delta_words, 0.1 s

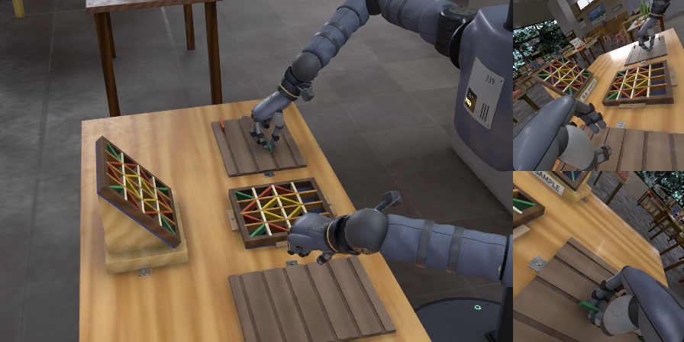R 0 905 1608, 0 100 0, -99 0 -15, 4, tips 15 36 125, 24 54 126, 7 55 125, -10 41 66, -21 39 60. L 79 836 1057, -6 94 33, 72 27 -64, 24, tips 15 -27 124, 24 -66 125, 6 -66 126, -10 -40 66, -21 -39 60. Base. Camera 929, -2 53 85, 100 3 0

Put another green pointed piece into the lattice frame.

R right 1 down 1 tipaway 0 close 4t502518494i498495497m499491496r500500497l500500497 L right 0 close 1t500499500i500500500m500500500r500500500l500500500 B500500500
